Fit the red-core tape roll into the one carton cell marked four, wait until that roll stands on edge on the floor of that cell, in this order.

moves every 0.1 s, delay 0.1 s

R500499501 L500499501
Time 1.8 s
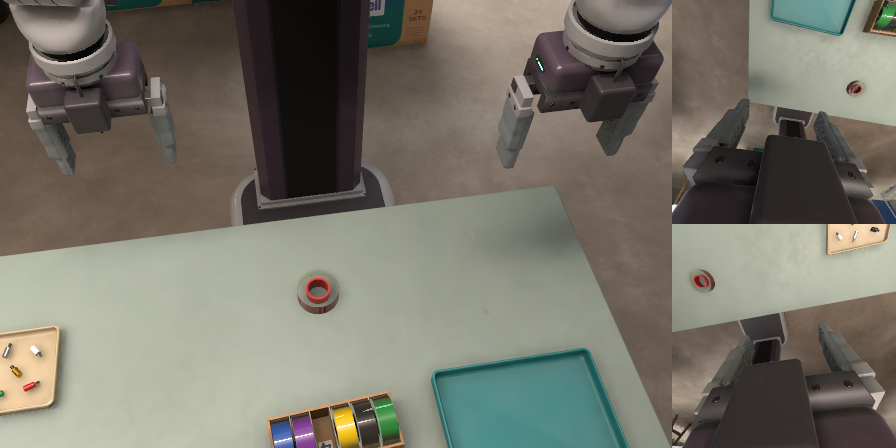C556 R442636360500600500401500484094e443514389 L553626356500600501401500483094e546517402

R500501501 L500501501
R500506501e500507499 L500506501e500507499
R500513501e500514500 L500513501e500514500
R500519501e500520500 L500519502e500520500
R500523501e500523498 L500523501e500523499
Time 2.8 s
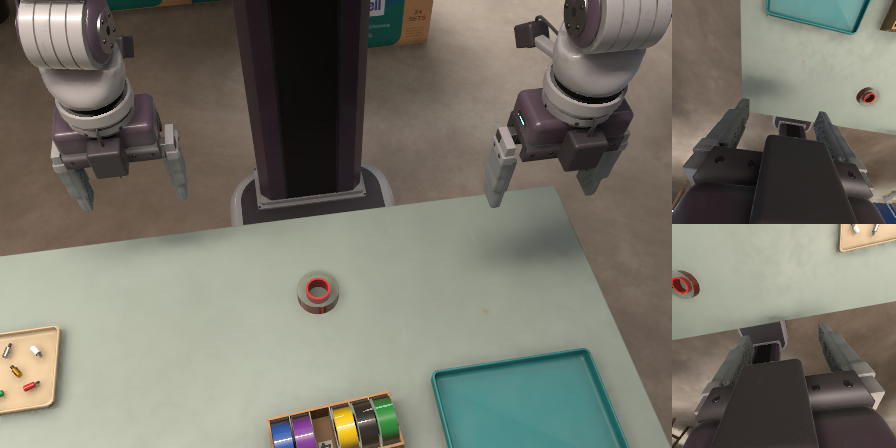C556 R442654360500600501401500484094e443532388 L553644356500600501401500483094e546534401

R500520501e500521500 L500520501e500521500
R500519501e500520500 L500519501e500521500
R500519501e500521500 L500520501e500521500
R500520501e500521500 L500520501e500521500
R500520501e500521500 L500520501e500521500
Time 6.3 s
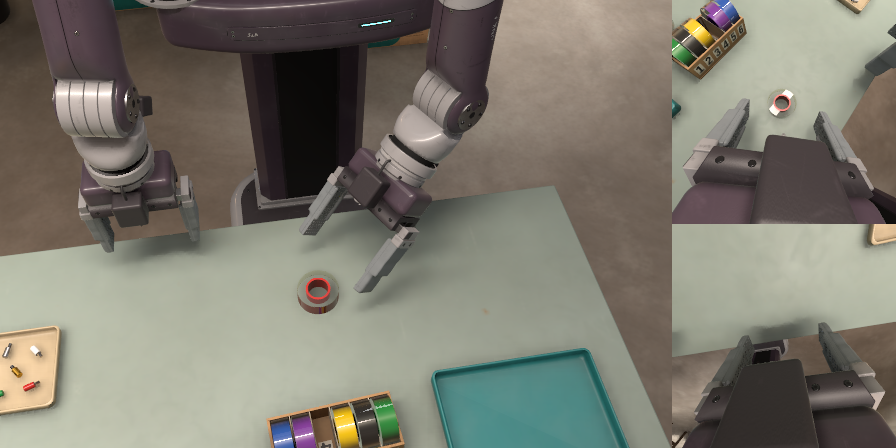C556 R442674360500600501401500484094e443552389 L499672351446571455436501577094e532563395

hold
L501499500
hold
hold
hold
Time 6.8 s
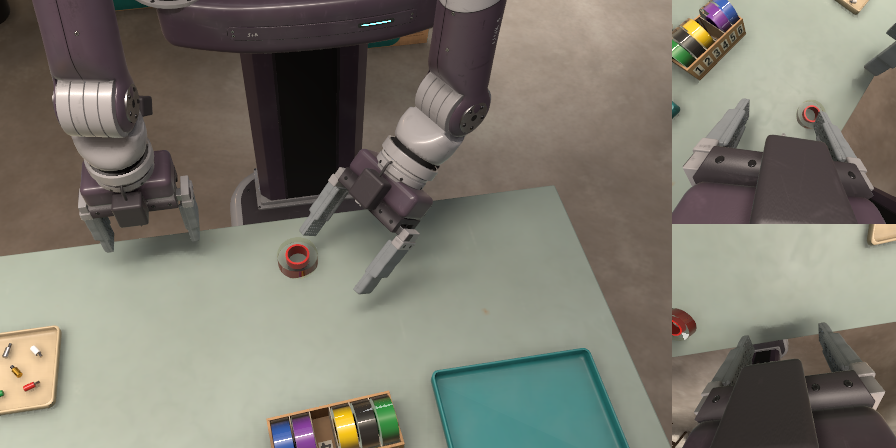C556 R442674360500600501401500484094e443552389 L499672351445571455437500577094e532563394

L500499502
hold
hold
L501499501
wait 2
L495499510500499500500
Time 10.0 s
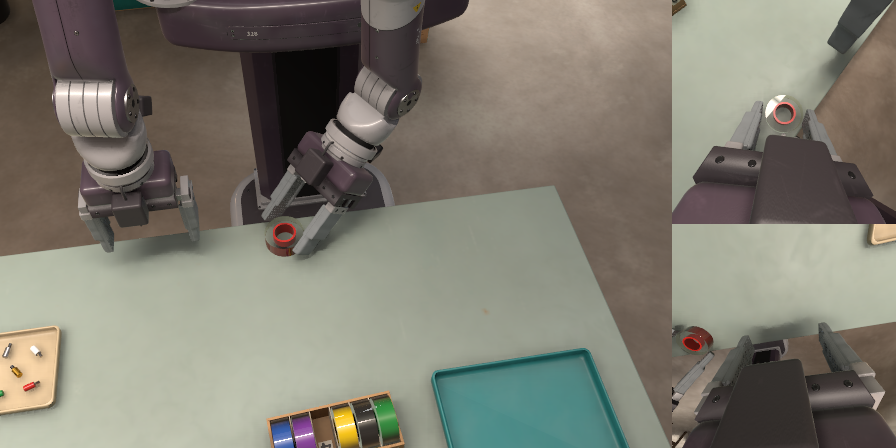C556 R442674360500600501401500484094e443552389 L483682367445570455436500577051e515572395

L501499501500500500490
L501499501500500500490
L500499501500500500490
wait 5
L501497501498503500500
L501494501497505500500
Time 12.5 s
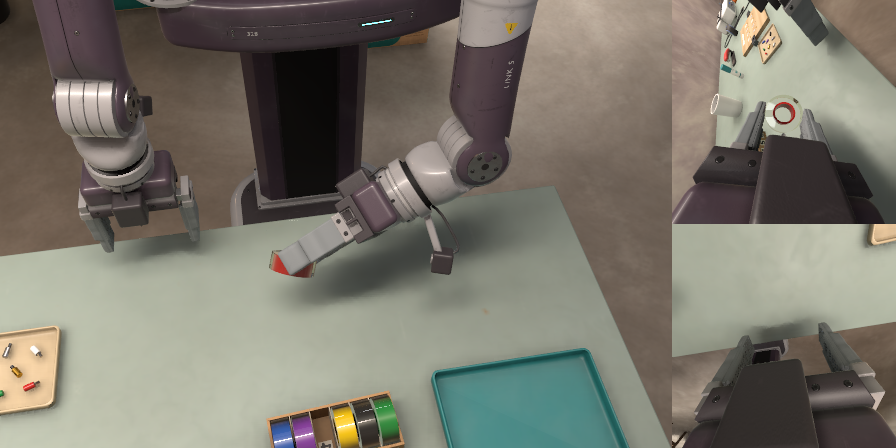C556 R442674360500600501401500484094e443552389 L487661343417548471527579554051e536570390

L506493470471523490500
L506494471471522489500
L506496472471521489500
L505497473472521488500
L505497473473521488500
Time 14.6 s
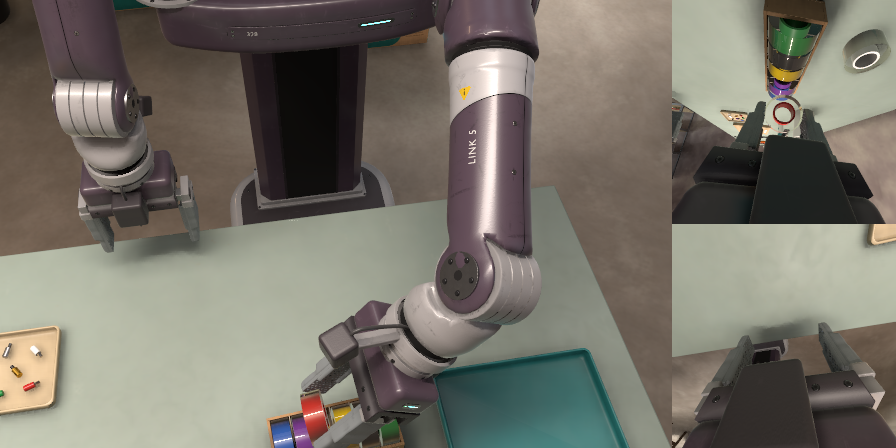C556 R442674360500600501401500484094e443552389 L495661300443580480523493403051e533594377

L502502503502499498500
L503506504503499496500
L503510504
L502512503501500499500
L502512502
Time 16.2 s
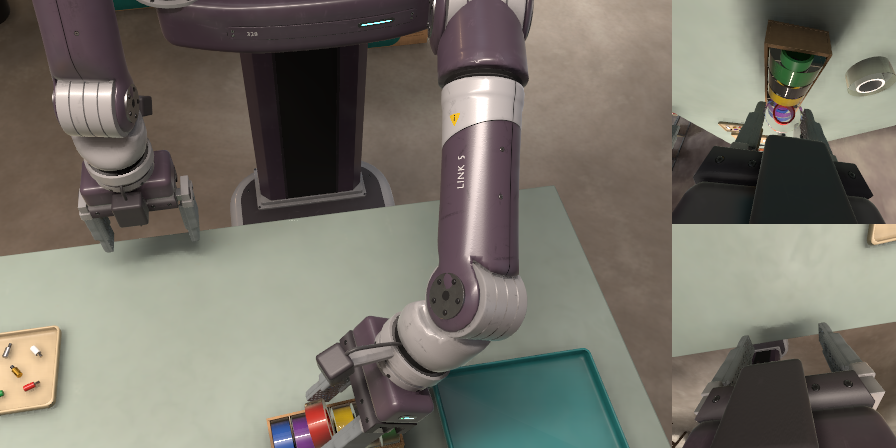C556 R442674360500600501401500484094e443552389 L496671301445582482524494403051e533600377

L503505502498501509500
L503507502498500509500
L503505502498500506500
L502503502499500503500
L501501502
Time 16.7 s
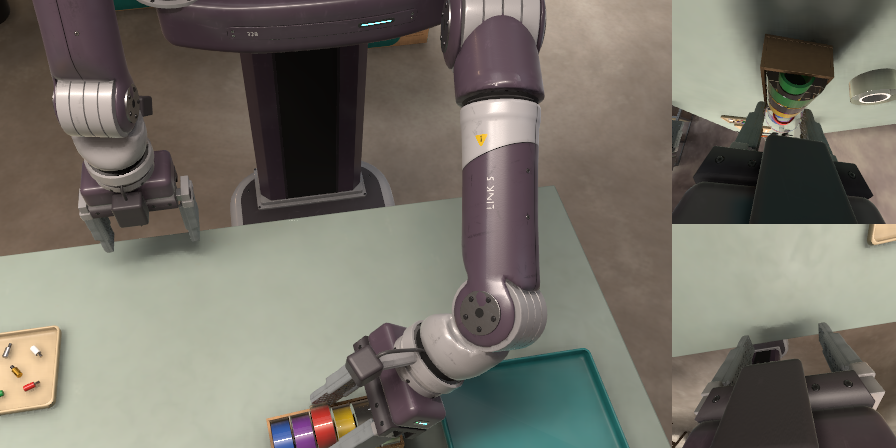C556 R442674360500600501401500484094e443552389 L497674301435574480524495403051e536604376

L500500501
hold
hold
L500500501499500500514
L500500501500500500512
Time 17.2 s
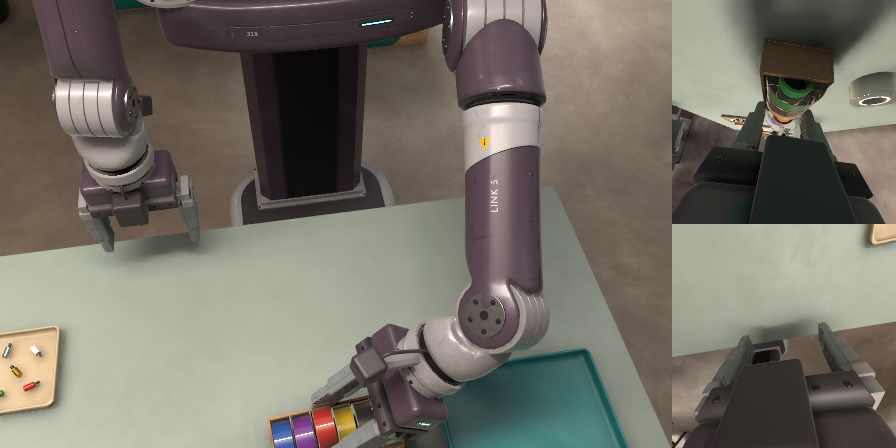C556 R442674360500600501401500484094e443552389 L497674301435573480524495403053e537604376

L500499502500500500500
L500498501
L500497501500500500505
L501493502500500499500
L502486502500500497514
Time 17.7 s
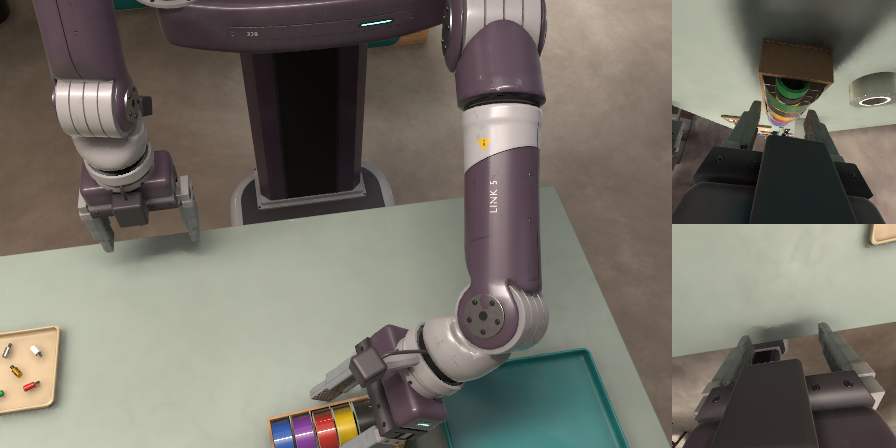C556 R442674360500600501401500484094e443552389 L497674301435573480524495403064e537605376

L505477503501500496500
L508469503501500494510
L513464504501500493500
L515463506502500494505
L515470505502500495500
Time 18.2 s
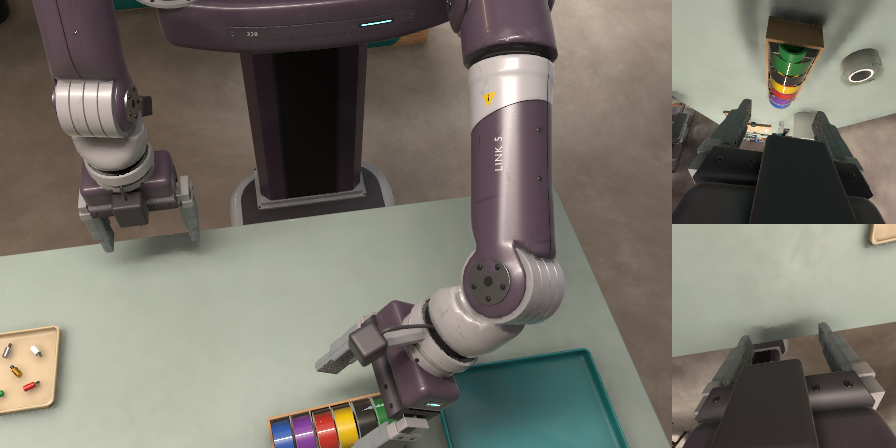C556 R442674360500600501401500484094e443552389 L501660302442579481523494403094e537589379

L512479504
L507489503501500498500
hold
hold
hold
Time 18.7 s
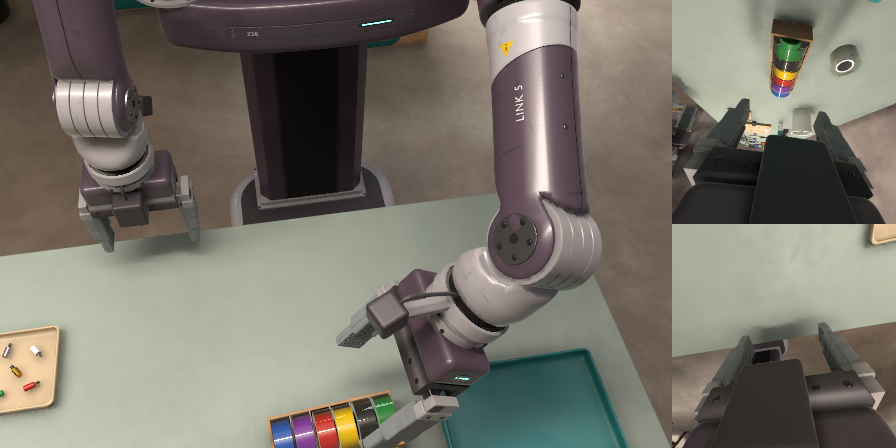C556 R442674360500600501401500484094e443552389 L505652303445582483523495403093e538585380

hold
hold
hold
hold
hold
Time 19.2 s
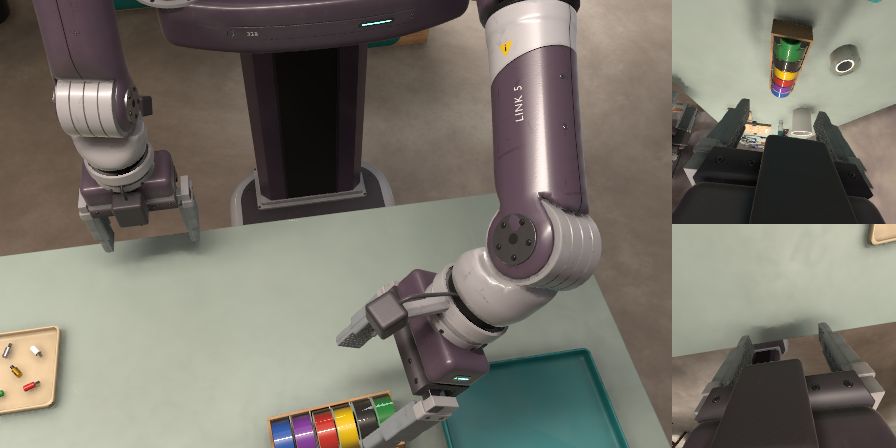C556 R442674360500600501401500484094e443552389 L505652303445582483523495403093e538585380

hold
hold
hold
hold
hold
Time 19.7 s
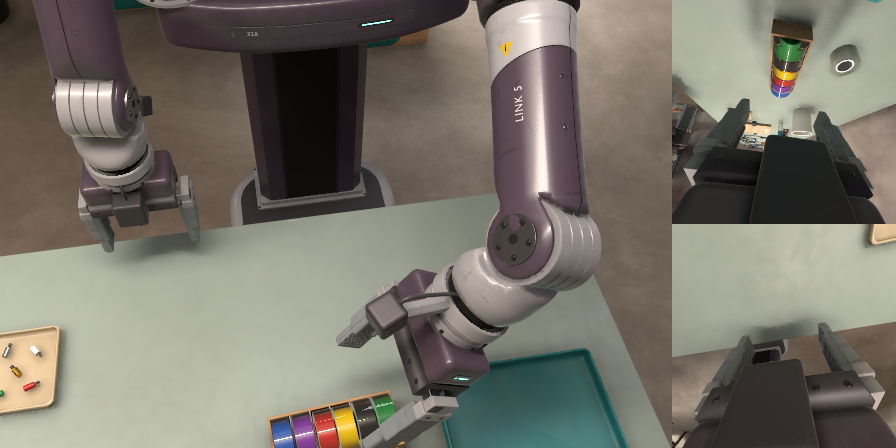C556 R442674360500600501401500484094e443552389 L505652303445582483523495403093e538585380

hold
hold
hold
hold
hold
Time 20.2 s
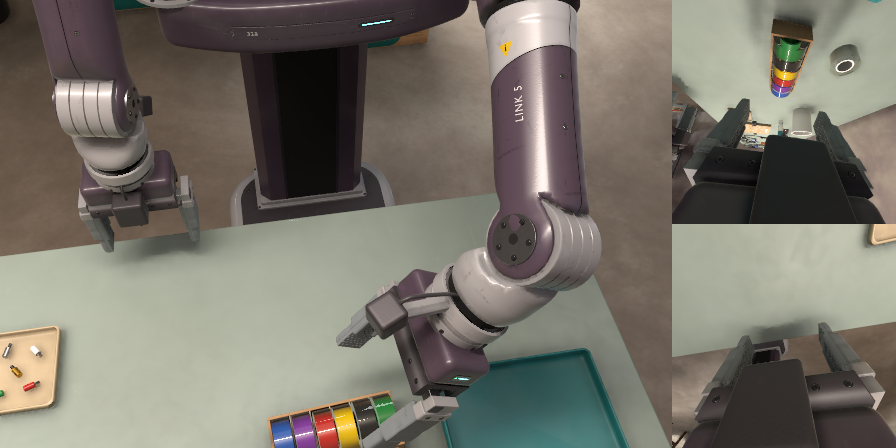C556 R442674360500600501401500484094e443552389 L505652303445582483523495403093e538585380

done
